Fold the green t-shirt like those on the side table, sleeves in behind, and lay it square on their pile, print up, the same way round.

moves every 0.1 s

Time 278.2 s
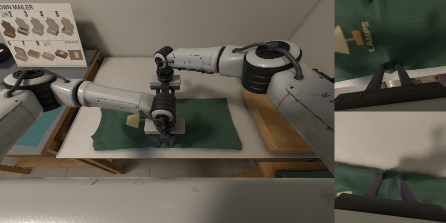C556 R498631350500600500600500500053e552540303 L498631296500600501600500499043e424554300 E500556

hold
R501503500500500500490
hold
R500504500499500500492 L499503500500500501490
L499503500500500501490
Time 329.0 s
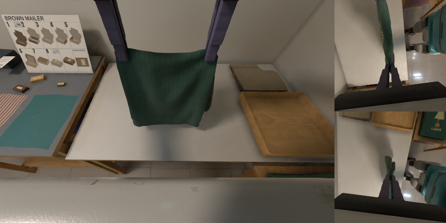C556 R527547322500600500500500400007e591502290 L472547322500600500500500400007e408497288 E500556

hold
hold
hold
hold
hold
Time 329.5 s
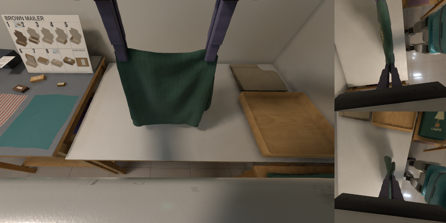C556 R527547322500600500500500400007e591502290 L472547322500600500500500400007e408497288 E500556

hold
hold
hold
hold
hold
hold
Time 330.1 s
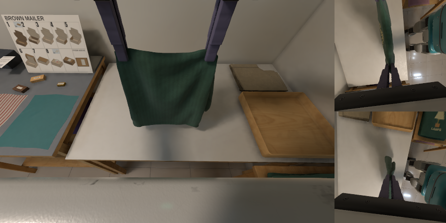C556 R527547322500600500500500400007e591502290 L472547322500600500500500400007e408497288 E500556

hold
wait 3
B497500500
B486500500
B471500500
B458500500
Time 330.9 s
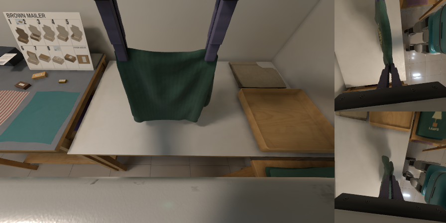C556 R527547322500600499500499400007e591502289 L472547322500600499500499400007e408497287 E500556

B452500500
B456500500
B467500500
B483500500
hold
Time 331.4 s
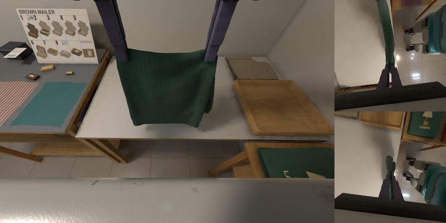C556 R527546322500600500500500400007e591502291 L472546322500600500500500400007e408497289 E500556

hold
hold
hold
hold
hold
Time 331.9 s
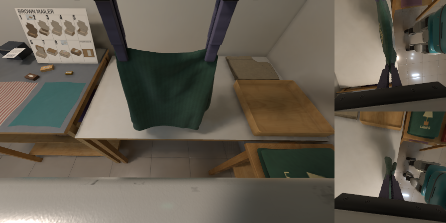C556 R527547322500600500500500400007e591502290 L472547322500600500500500400007e408497288 E500556

hold
hold
hold
R500500497 L500500497
R500500495e503494496 L500500495
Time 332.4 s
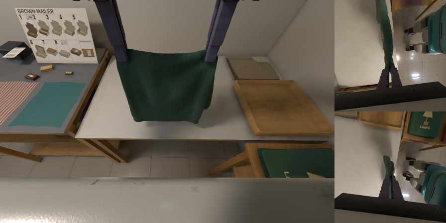C556 R527547321500600500500500400007e591502290 L472547321500600500500500400007e408497288 E500556

R500500491e504491494 L500500491
R501500488e505492493 L500500488
R500500486e506491491 L500500486
R500501484e506487489 L500501484
R500502481e507486488 L500501481
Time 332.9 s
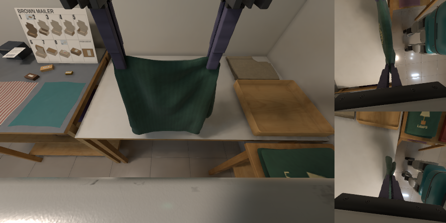C556 R527547314500600500500500400007e594497286 L472547314500600500500500400007e405497286 E500556

R501502480e507487487 L500502479
R501503479e507487486 L501504479
R500504478e506487487 L500505479
R500505479e506492490 L500505479
R500506480 L500506480
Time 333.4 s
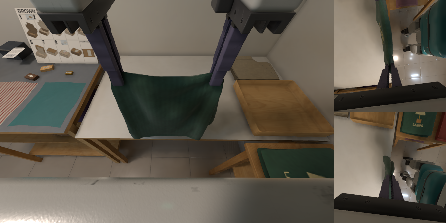C556 R527549303500600500500500400007e598490279 L472550304500600500500500400007e401496283 E500556

R500507482 L500507482
R500508484 L500508484
R500509488 L500508488500501500500
R500509491 L500509491
R500510494 L500510494
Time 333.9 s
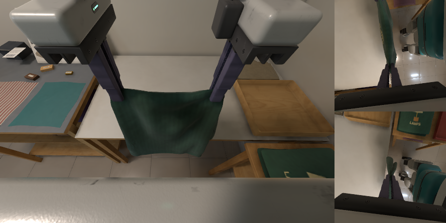C556 R527554295500600500500500400007e600491278 L472555295500600500499500400007e399497282 E500556

R500511496 L500511496
R500513497500501500500 L500513497
R500515497 L500515497
R500516497 L500516497
R500517498e501502501 L500517498
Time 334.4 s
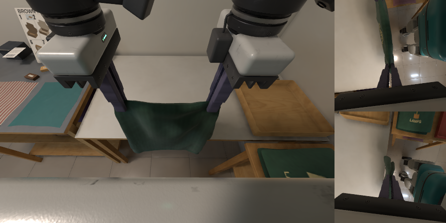C556 R527563293500600500499500400007e601493279 L472563294500600500499500400007e398500283 E500556

R500517498e500499499 L500517498
R500517498e499497499 L500517498
R500516499e498497499 L500517499
R500516499e498496499 L500517499
R500515499e498496499 L500515499
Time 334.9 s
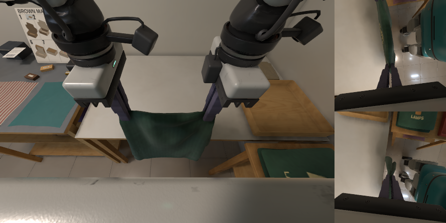C556 R527572293500600500499500400007e600492278 L472572293500600500499500400007e398504285 E500556

R500513499e497496499 L500513499
R500512500e497497499 L500512500
R500510500e498498500 L500510500
R500507500e498498500 L500507500
R500504500e498498500 L500505500
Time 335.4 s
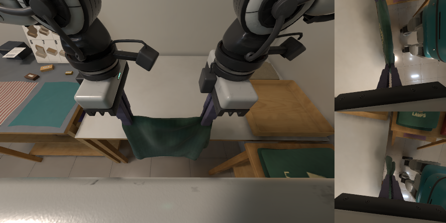C556 R527578293500600500499500400007e598490278 L472578293500600500499500400007e398506286 E500556

R500502500
hold
hold
R500500500
hold
